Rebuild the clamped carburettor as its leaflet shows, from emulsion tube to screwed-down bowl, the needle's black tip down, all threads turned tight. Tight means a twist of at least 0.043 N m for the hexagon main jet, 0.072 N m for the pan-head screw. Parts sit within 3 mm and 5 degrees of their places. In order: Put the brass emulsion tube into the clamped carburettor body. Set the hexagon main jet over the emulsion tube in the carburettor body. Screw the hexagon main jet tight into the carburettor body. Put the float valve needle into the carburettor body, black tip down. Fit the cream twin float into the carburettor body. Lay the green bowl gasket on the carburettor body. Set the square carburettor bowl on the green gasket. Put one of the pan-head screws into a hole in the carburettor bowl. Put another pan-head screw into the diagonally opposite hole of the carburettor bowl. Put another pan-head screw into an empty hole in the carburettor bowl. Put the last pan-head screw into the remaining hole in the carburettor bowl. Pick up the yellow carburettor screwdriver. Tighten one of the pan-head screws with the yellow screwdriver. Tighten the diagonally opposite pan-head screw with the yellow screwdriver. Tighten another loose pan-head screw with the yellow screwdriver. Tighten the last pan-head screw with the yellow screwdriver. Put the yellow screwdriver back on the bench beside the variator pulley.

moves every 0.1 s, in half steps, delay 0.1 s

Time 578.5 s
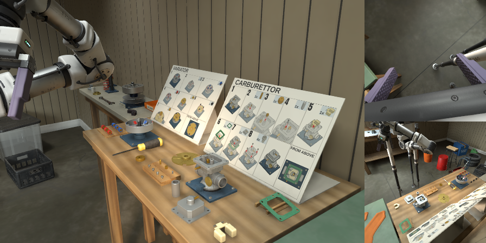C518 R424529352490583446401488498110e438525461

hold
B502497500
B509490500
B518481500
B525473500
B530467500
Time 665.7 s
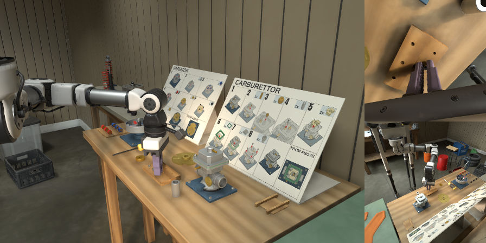C518 R479611457500600500477500403008e390548474

R504442499
R514418493
R528408488
R543406484
R557414477
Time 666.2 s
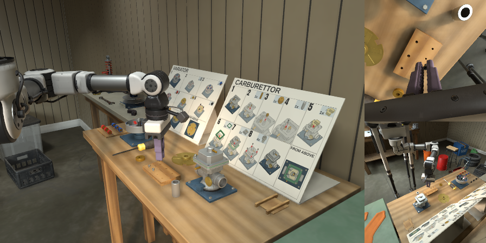C518 R483593456500600500477500403008e397536475

R571426470e582464502
R581438467e589468498
R587452466e597470491
R594462464e600478486
R597476460
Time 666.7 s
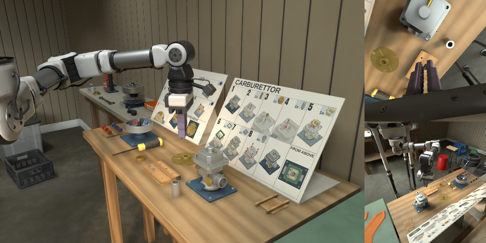C518 R504575448499600500477499403008e422528474

R598492463
R594514464
R584534468
R557544479
R527546492
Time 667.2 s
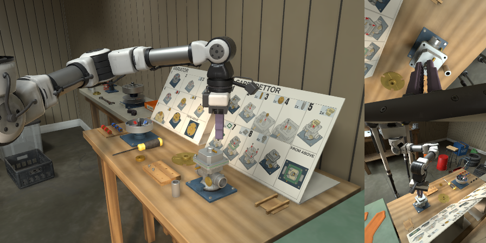C518 R528578438499600499477499403008e444529467

R508542500
R502534500500500498500
R500520500
hold
hold
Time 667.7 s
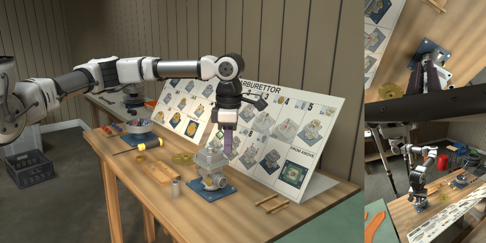C518 R530586438500600500477500403008e445532467

hold
R500508500
R500518500
R500520502
R500514502
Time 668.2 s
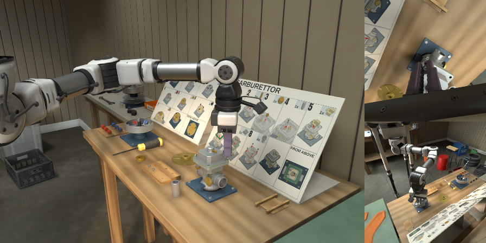C518 R530589438500600500477500403008e445534467

R500506500
hold
hold
R500502500
R500506500500502500510
R500504500500502500508
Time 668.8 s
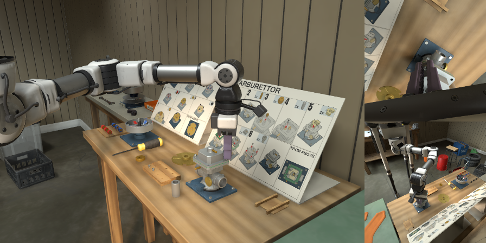C518 R530590438500600500476500403008e445534467

R500502500
hold
R500496500
R500472500
R498444501500502500504
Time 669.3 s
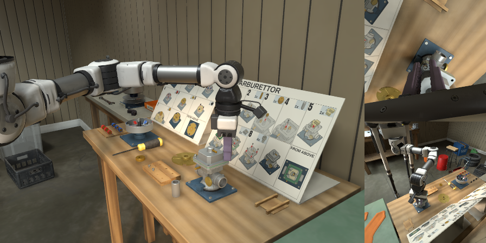C518 R530590438500600500476500403016e444533467

R488418505500512500500
R474406512500528500500
R453412521500546500500
R433430530500560500500e434462518
R417454541501570502500e417466520
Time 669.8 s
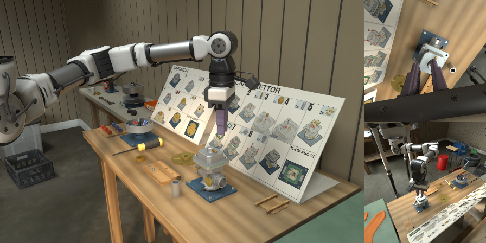C518 R522568441501600500452500412020e435522470

R408474545501574502500e408488522
R406496546500576502500e398496520
R405516548500574502500e398496513
R408536547499570504500e398516512
R413550542500566502500
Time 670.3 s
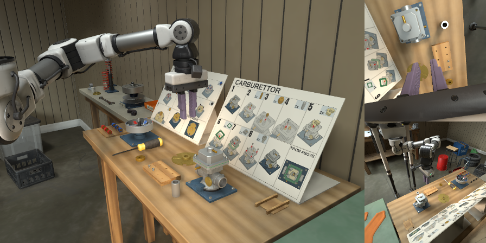C518 R498565454501600500407501462020e408521474

R422566538500560502500
R432576534501554502500
R443586529501548502500
R453594523500540502500
R463600517500528502500
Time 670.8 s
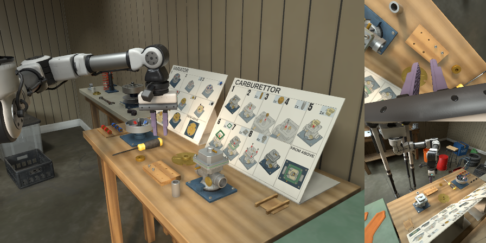C518 R479585462500600500401500512020e389536474

R474600512500518500500
R486586507
R493568504
R498550501
R500534502500500500480
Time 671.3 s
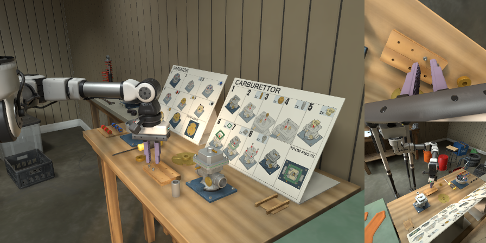C518 R475606465500600500403500523020e385545473

R500518500
hold
hold
hold
hold
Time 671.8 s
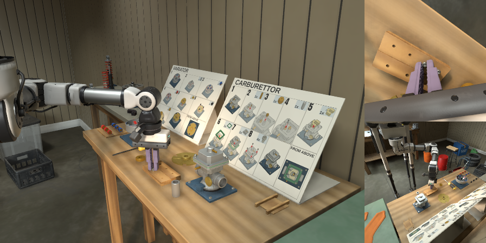C518 R475611465500600500403500523008e385547473

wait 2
R502472500e504492501
R504442499e503476503
R516418494e517462506
R533408490e534456511
R553408486
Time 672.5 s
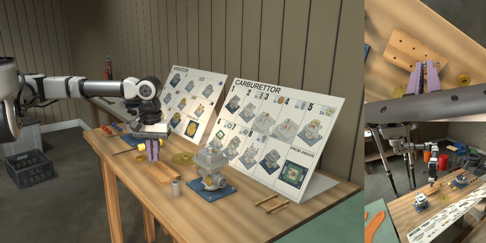C518 R477598464500600500403500523008e388540474

R568420482
R582432477
R591446475
R595460474
R599474473
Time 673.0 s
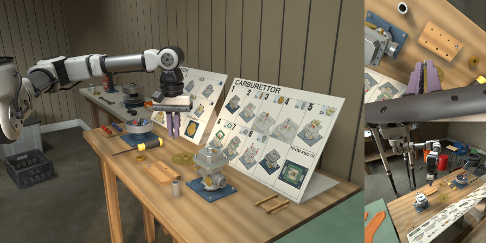C518 R495580459499600500403499523008e407531475

R602492472
R597510475
R568526482503502497500
R537538491
R513540497500500498500
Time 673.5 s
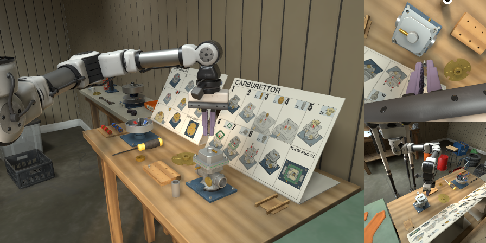C518 R520581452500600500403500524008e433530471

R504534501
R500520500
hold
hold
hold
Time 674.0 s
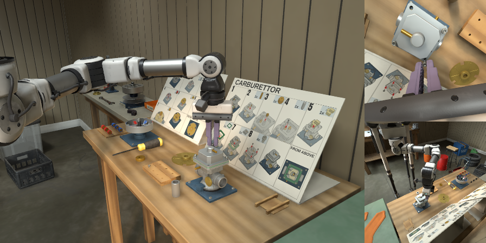C518 R521586452500600500403500524008e433533472

R500510500
R500518500
R500518500
R500514500
hold
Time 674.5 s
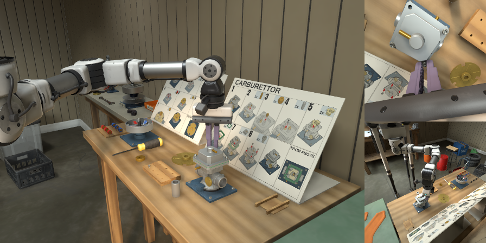C518 R521589452500600500403500524008e433534472

hold
hold
R500502500
R500506500500500500510
R500506500500500500508
hold
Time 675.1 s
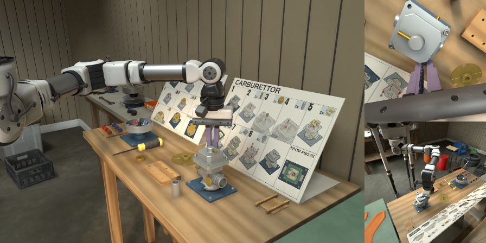C518 R521591452500600500403500524008e433535472

hold
hold
hold
R500494500
R500474500
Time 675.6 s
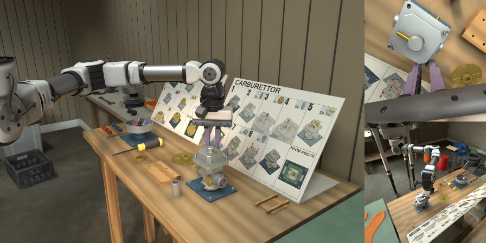C518 R521590452500600500403500524016e433535472

R498448500500500500504
R483428504
R462420511
R439434520e446478511
R421456528e424488514
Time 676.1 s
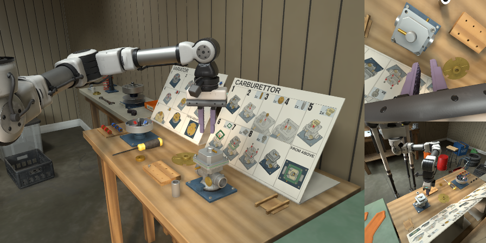C518 R515575454500600500403500524020e429528472

R410482531498498501500e408496514
R405500532e402506511
R405520532e403520507
R410536531e407526501
R417550529e412530497
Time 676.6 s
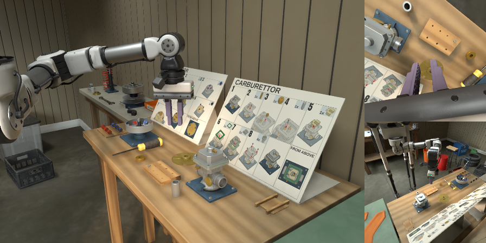C518 R489575463501600500403501523020e400530475

R423562526e421538493
R434574523e430546491
R444584519
R457592514
R471592509
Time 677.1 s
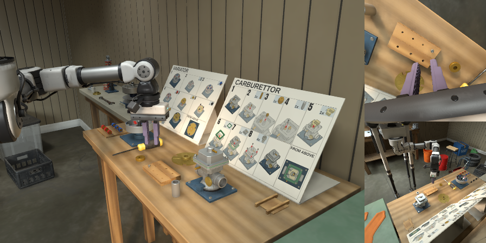C518 R473592468501600500403501523020e384539473

R484578504501500502500
R493560502
R498544501
R498532501
R500516500
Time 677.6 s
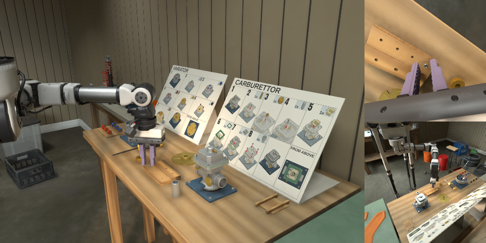C518 R470610469500600500403500523020e380548471

hold
R500500500
R500500500500500498480
hold
R500500500500500500500
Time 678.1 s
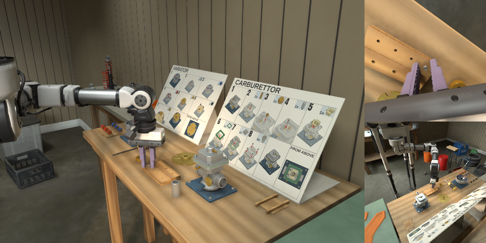C518 R470611469500600500403500523020e380549471

hold
hold
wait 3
R502470499
R505440495e507474504
R516416487e519468507
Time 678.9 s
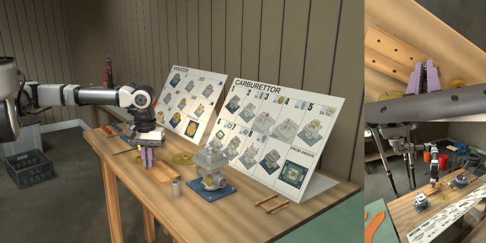C518 R471607469500600500403500523008e380546472

R527408476e532460510
R542412463e550454515
R553422452
R564432442
R570444435
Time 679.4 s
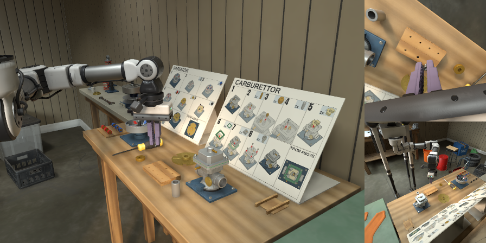C518 R479586461500600501403500523008e390537474

R575458430
R578468429
R580478429499502498500
R580490427
R580508427
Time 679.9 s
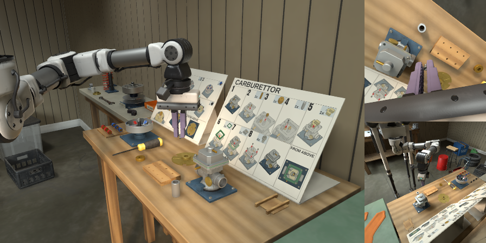C518 R501575441500600500403500524008e421528474

R574522434
R551534453
R527542476
R510540492
R502532499
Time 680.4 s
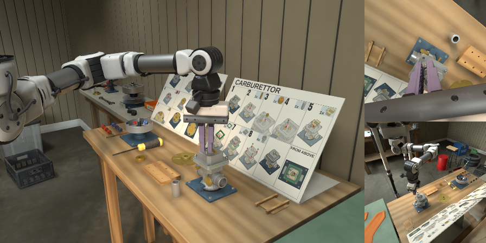C518 R515583429500600500403500524008e435531471

R500518500
hold
hold
hold
R502510500
R502518500
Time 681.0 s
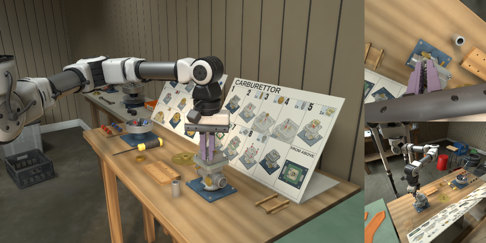C518 R515586429500600500403500524008e435533471

R502518500
R500512500
R500508500
hold
R500500500
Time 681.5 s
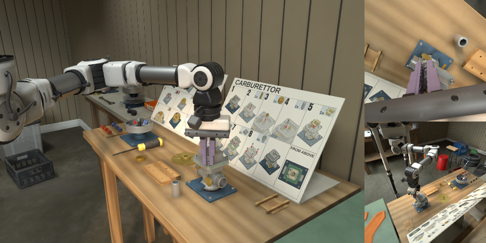C518 R515590429500600500403500524008e435534471

hold
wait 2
R500504500
R500506500502500500510
R500504500502500500508
R498502500500500500500
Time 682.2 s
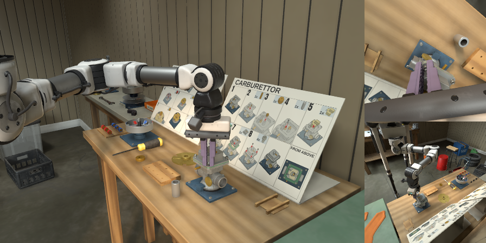C518 R515590429500600501403500524018e436534471

hold
R500496500
R500470500
R499444506500496500536
R486430532502470500500
